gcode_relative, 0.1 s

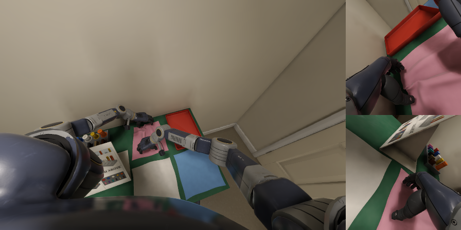R 296 221 28, -1 1 -100, -42 91 1, 84, tips 15 -2 125, 21 97 125, 4 96 126, -12 94 121, -28 95 107. L 469 302 36, 1 -2 -100, -50 87 -2, 76, tips 15 -1 124, 21 -92 125, 4 -92 125, -12 -93 121, -27 -93 108. Base. Head 12 56. Camera 103 17 795, 55 12 -83, 21 -98 0

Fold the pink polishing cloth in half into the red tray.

T1 G91 G1 X0.1 Y-0.7 Z-0.3 A0.0 B0.0 C0.0 S71.7
T1 M100 (thumb) 0.0 4.0 0.0
T1 M100 (index) 0.0 -4.3 0.0
T1 M100 (middle) 0.0 -2.9 0.1
T1 M100 (ring) 0.0 -1.8 0.0
T1 M100 (little) 0.1 -5.0 1.7
T2 G91 G1 X0.0 Y0.0 Z0.0 A0.0 B0.0 C0.0 S63.5
T2 M100 (thumb) 0.0 -4.9 -0.3
T2 M100 (middle) 0.0 5.4 0.0
T2 M100 (ring) 0.0 4.7 0.0
T2 M100 (little) -0.5 3.7 0.0
